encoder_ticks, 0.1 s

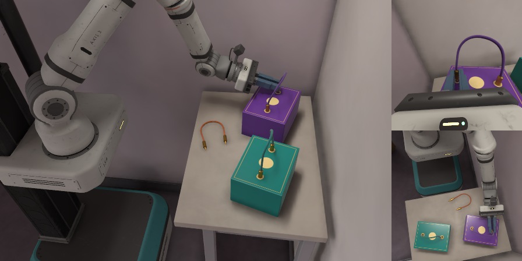R joints -36 43 116 -131 61 -15, 653 248 826, 96 -12 -24, -13 -99 -2, 9. Torso joints 376. Camera 575 -630 1498, -15 69 -71, 99 15 -6
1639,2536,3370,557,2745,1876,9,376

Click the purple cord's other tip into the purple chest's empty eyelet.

1639,2536,3372,560,2737,1874,0,375
